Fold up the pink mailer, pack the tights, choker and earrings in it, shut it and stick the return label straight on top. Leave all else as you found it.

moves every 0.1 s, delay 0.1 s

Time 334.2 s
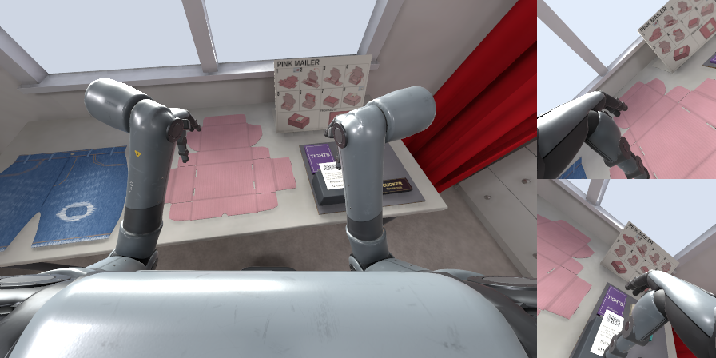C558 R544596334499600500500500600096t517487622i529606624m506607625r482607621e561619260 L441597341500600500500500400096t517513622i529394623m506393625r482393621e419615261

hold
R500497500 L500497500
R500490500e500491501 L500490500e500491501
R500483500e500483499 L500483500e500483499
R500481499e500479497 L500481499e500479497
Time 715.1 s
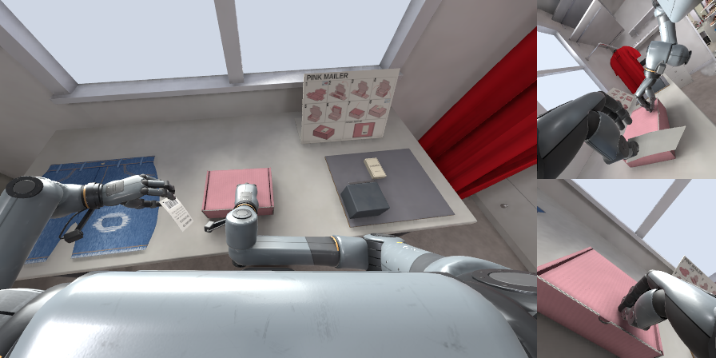C558 R477644316499598522498478598000t515547621i524552625m506552624r487551621e567616268 L421622307546587520420550466031t517477623i526429625m506429625r487460567e387586206

hold
R501499500 L500489501
R503491500 L501476501499501499500t499499500i500501500m500501500
R509482503t504512494i499490495m500495497r500501500 L506470503499504496500
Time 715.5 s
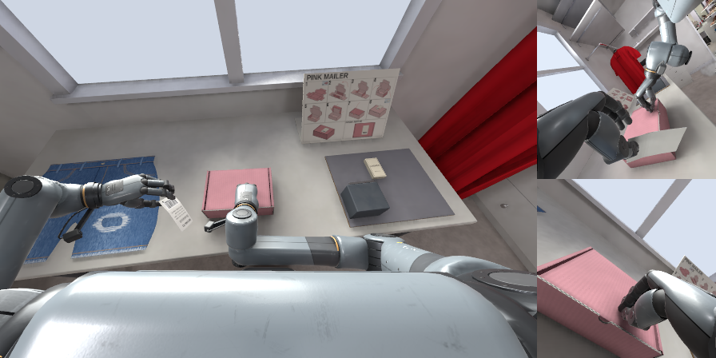C558 R477644316500598521498479598000t515547621i524552625m506552625r487551621e567616267 L422620307546587520420550466031t517477623i526429625m506429625r487460567e387586205

R517478505t502501500i500497499m500500499r500503500 L514470505498509493500t500501500i500502500m500502500
R524480507499500500500t501489502i501508500m500508500r499508500e520494503 L521481508497515489500t500497500
R530483509498499500500t501492502i500503500m500504500r500504500 L527493512496519485500t501492499i500503499m500503499r500500497
R537488512496496499500t501488501i501508500m500508500r499507500 L530501514495520484500t501488497i500505498m500504498
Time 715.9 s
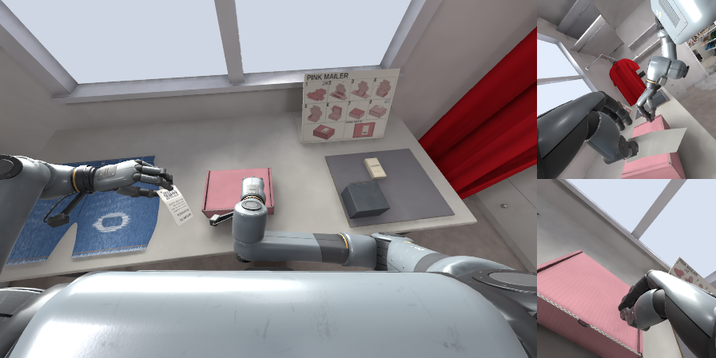C558 R484636318499598520499480598000t516544622i524554625m506554624r487555621e573614268 L427608309556582510422557475029t517476623i526431625m506431625r487460567e384586214

R543494514493493499500t500495501i500502500m500502500r500502500 L530504513495521484500t501494498i500503499m500503499r500500497
R549498516491491499500t500493500i501506500m500506500r499506500e549476493 L531505512495521484500t500495499i500502500r500500497e508519552
R551501517490490499500t500497500i500502500m500502500r500502500e549471493 L532505512495520484500t500501500i500499500r500500497e514519551
R544501516490490499500t500495500i500505500m500505500r500505500 L532505513495520484500t500498500i500501500m500501500r500500497
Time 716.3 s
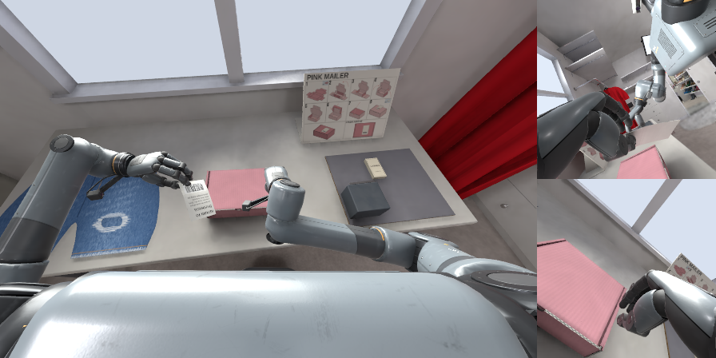C558 R503633323499599510489490599011t517533624i525560625m506560624r486561621e591607265 L441609314574566483433574494015t518467621i525435623m506435623r487460563e385594236

R535501512492492499500 L532506513495520484500t500501500i500499500m500499500r500500497
R520501507496496499500 L533511511496517486500t500499499i500501500m500501499
L534516509497513490500t500498499r500499498
L529518505499508495500t500495499i500504499m500504499r500499498
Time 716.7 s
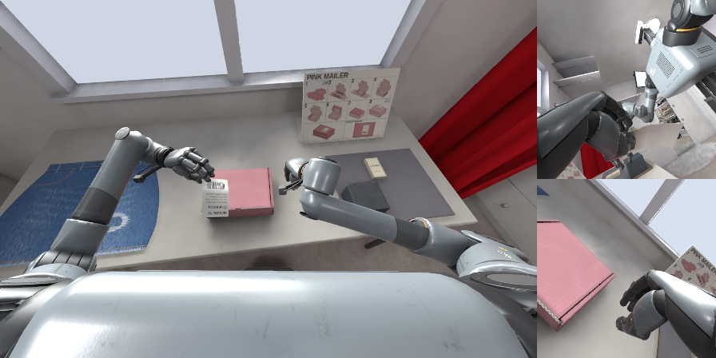C559 R518633328500600499477501597020t516529624i525565625m506565624r486565621e604597262 L456611318578545456452588505015t518466621i525435623m506435623r487460559e396603257

L521518502i500504500
L511511500500500500500r500499499
Lt500498500i500502500m500502500r500499499
Lt500497500i500502500m500502500r500499499
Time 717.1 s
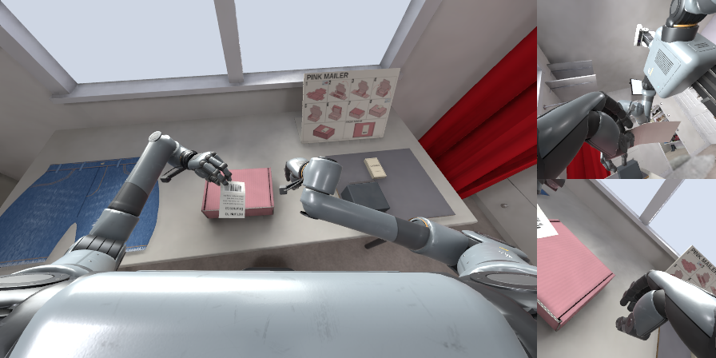C558 R518633328500600499477501597020t516529624i525565625m506565624r486565621e604597262 L465618319576541449457590507006t518462620i525439623m506439622r487459557e404607263

Li500502500m500502500
Lt500497500i500503500m500503500r500499500
hold
Lt499512504i500496502m500497503r500502507
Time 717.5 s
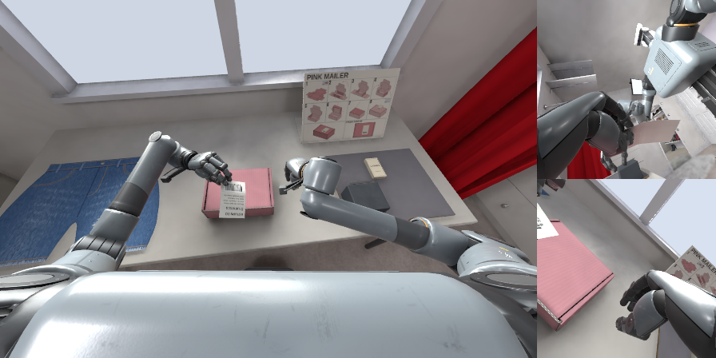C558 R518633328500600499477501597020t516529624i525565625m506565624r486565621e604597263 L465618319576541450457590507001t518459620i525441623m506441622r486457556e404607263

L500499499t499515504m500496502
Lt499515504i500496501r500501506
Lr500501505
Lt500504500
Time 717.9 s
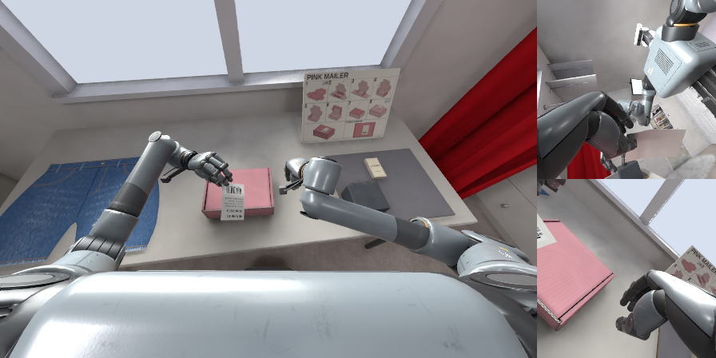C558 R518633328500600499478501597020t516529624i525565625m506565624r486565621e604597263 L465617319576541450457590507017t517471624i525438625m506438624r487459563e404607263

hold
Lt500499499 B503500500
Lt500497499 B515500500
Lt500496499 B531500500
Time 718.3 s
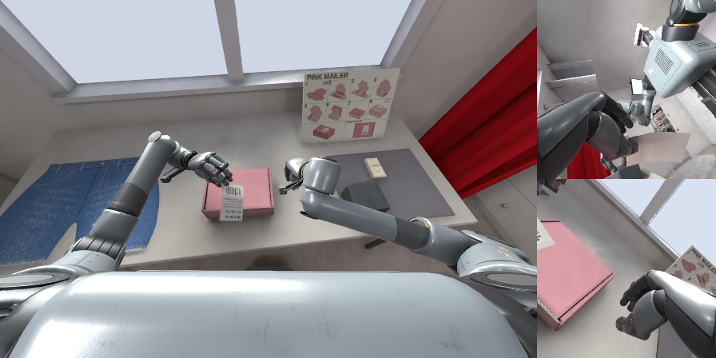C558 R518633328500600499478501597020t516529624i525565625m506565624r486565621e604597263 L465617319576541450457590507021t517475624i525437625m506438624r487460567e404607263

Lt500496500 B543500500
Lt500497500 B547500500
Lt500497500 B542500500
B530500500
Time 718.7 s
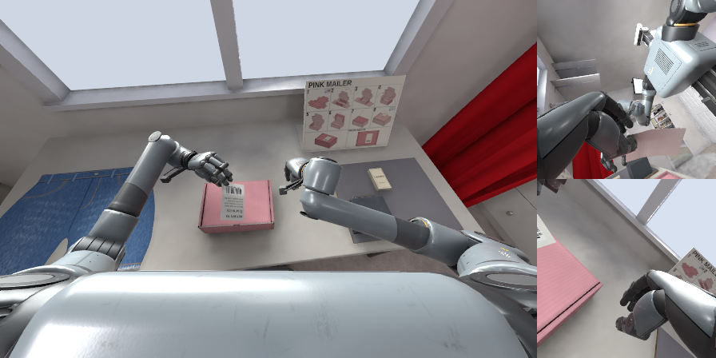C559 R518634328500600499478501597020t516529624i525565625m506565624r486565621e604597262 L465618319576541450456590507016t517471624i525437625m506438624r487460567e404607262

Lt500498500 B513500500
hold
hold
hold
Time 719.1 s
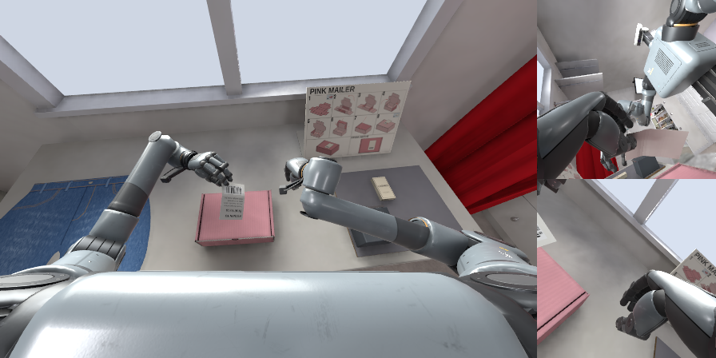C559 R518634328500600499477501597020t516529624i525565625m506565624r486565621e604597262 L465617319576541450457590507014t517468624i525437625m506438624r487460567e404607263

Lt500500499
hold
hold
hold
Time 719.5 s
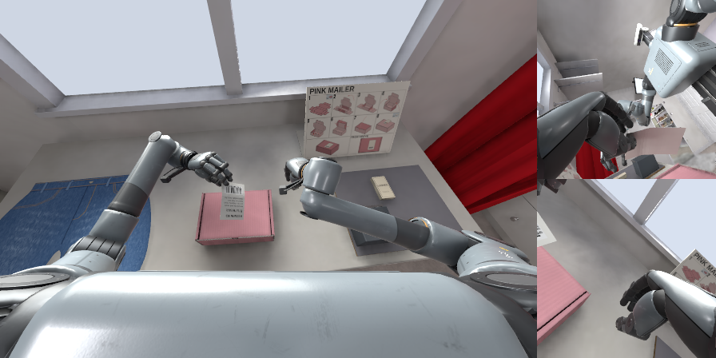C559 R518634328500600499478501597020t516529624i525565625m506565624r486565621e604597262 L465618319576541450457590507014t517468623i525437625m506438624r487460567e404607262

hold
Lt500501500
Lt500501501
hold
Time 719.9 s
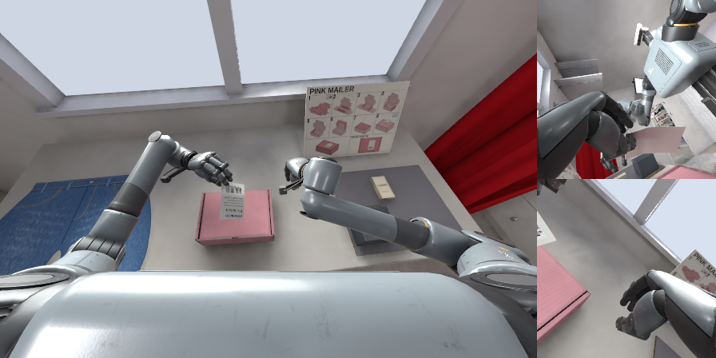C558 R518633328500600499478501597020t516529624i525565625m506565624r486565621e604597263 L465617319576541450457590507014t517468623i525437625m506438624r487460567e404607263

hold
hold
hold
L500506500
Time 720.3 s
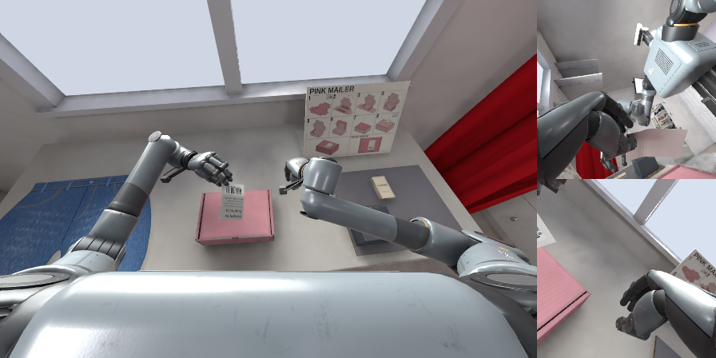C558 R518633328500600499478501597020t516529624i525565625m506565624r486565621e604597263 L465617319576541450457590507015t517469624i525437625m506438624r487460567e404607263

L500513501
L500518501
L500521501
L500522501
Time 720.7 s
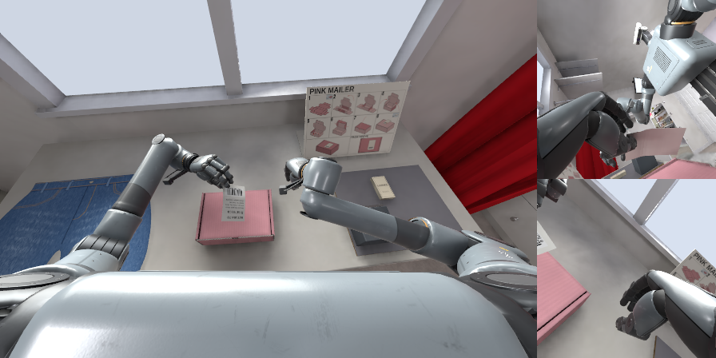C558 R518633328500600499478501597020t516529624i525565625m506565624r486565621e604597263 L465622319576541450457590507015t517469624i525437625m506438624r487460567e406608264

L500520501
L500516501
L500514500t501499499
L500512500
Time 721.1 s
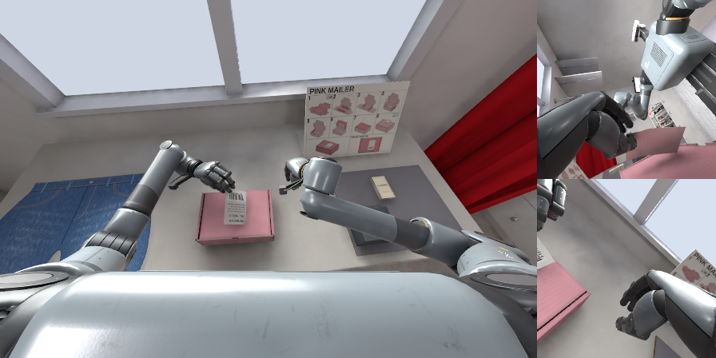C558 R518633328500600499478501597020t516529624i525565625m506565624r486565621e604597263 L465631320576541450457590507015t517469624i525437625m506438624r487460567e409609266

L500511500
L500510500
L500507500t500501500
L500503500
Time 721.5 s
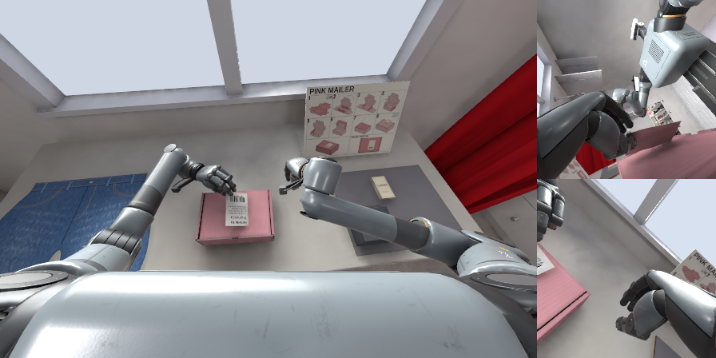C558 R518633328500600499478501597020t516529624i525565625m506565624r486565621e604597263 L465636320576541450457590507014t518468623i525437625m506438624r487460567e411609267

Lt499501501
hold
hold
L500500500
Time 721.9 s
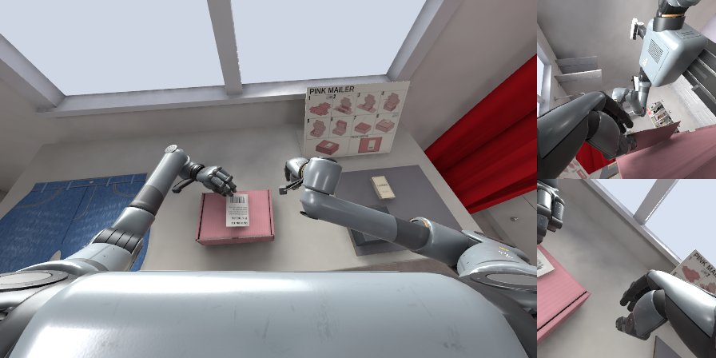C558 R518633328500600499478501597020t516529624i525565625m506565624r486565621e604597263 L465637320576541450457590507015t517469624i525437625m506438624r487460567e411609268

hold
Re504494505 Lt500499500
Re510480515
Re514469522
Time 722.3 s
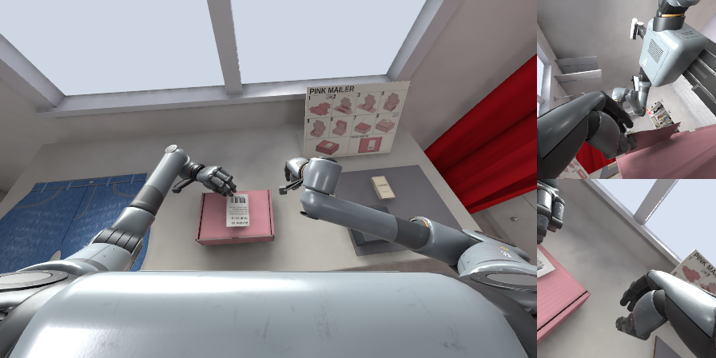C558 R518633328500600499477501597020t516529624i525565625m506565624r486565621e605596263 L465637320576541450457590507015t517469624i525437625m506438624r487460567e411609268

Re512466523
R500499500e510466522
R499499500e507466522
Re505467520 Lt500500499
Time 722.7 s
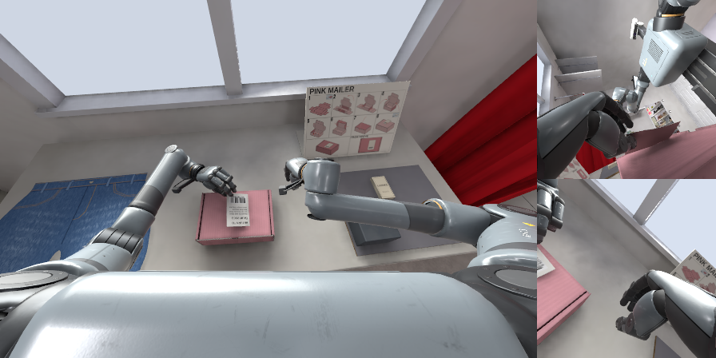C558 R518633328501600499477501597020t516529624i525565625m506565624r486565621e610582273 L465637320576541450457590507014t517468624i525437625m506438624r487460567e411609268

Re503468518
Re501468518
Re499469517 Lt500501500
Re497470516
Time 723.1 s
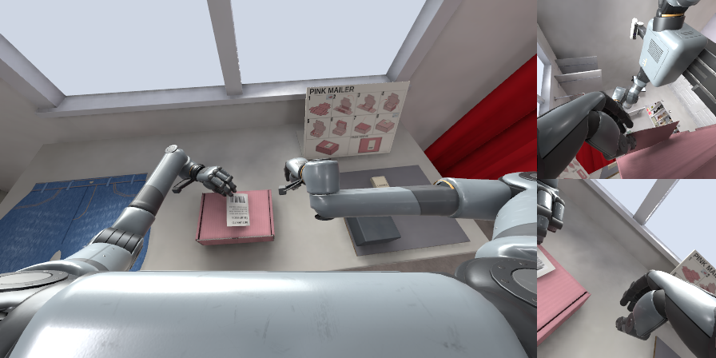C558 R518634328501600499477501597020t516529624i525565625m506565624r486565621e611568282 L465637320576541450457590507014t517468623i525437625m506438624r487460567e411609268

Re496469515
R499499500500500501500e494470514
Re492470514
Re491473513 Lt500500501
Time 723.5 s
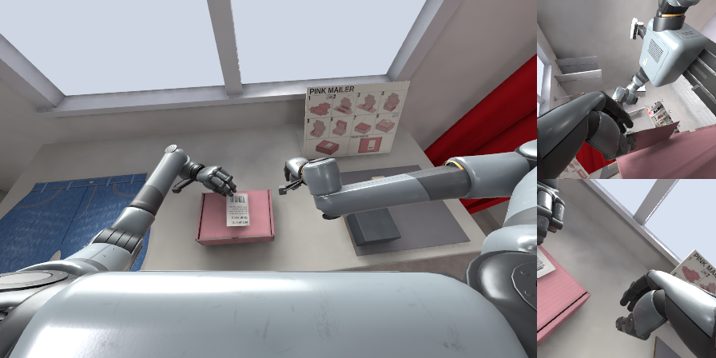C558 R518634328500600500477500597020t516529624i525565625m506565624r486565621e609555288 L465637320576541450457590507015t517469623i525437625m506438624r487460567e411609268

R499499500499500500500e490471513
R494499496499501500500e487479514 L499500499500501500500
R485499488500502500500e485495515 L498500498500502500500
R476499481501503500500 L497501497500503500500
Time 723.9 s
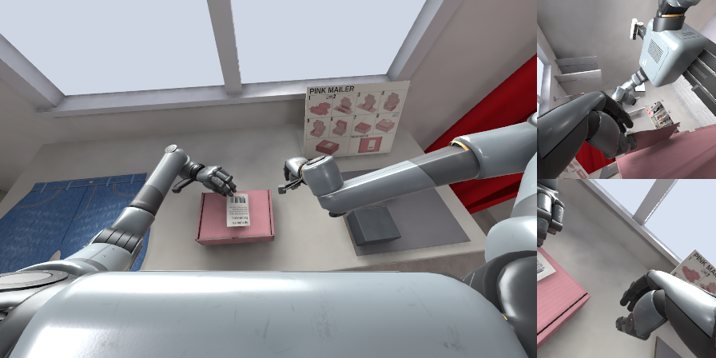C558 R517633328500600499478501598020t516529624i525565625m506565624r486565621e604544294 L465637320576541449457590507015t517469624i525437625m506438624r487460567e411609268

R470499476501504500500 L496502496500503500500
R466499474500504500500 L496504496500503500500
R465499473500505500500e462519523 L498505498
R465498473501505500500e458520521 L499504499t500500499
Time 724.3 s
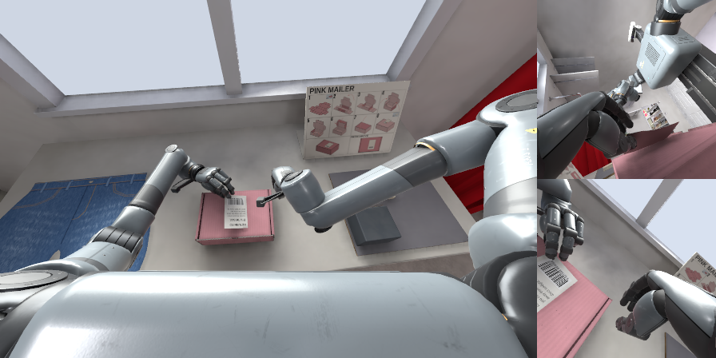C558 R505632318500600500483500599020t516529624i525565625m506565624r486565621e593550303 L463637318574541446457590509015t517469624i525437625m506438624r487460567e411609269

R466498473501504500500e457521517
R466499474501504500500e456521514
R466500475501504500500e454519511
R467501479500504500500e454512508
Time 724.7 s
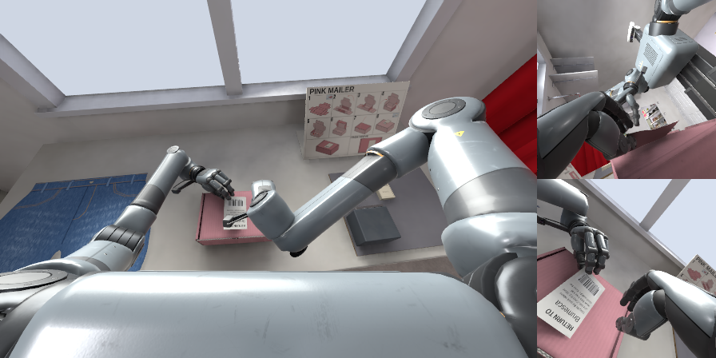C558 R490632306500600502490498600020t516529624i525565625m506565624r486565621e575559311 L463639318573541446457590509015t517469623i525437625m506438624r487460567e412609269

R470504486500503500500e460510504
R472506492e468511501
R475508496
R478509499 Lt500500501
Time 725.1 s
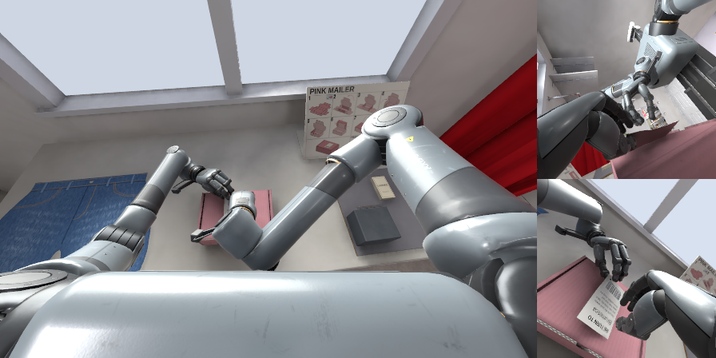C558 R476634299500600503495497600020t516529624i525565625m506565624r486565621e557564313 L463639318573541446457590509015t517469623i525437625m506438624r487460567e412609269

R482508501
R488505501
R494502500
hold
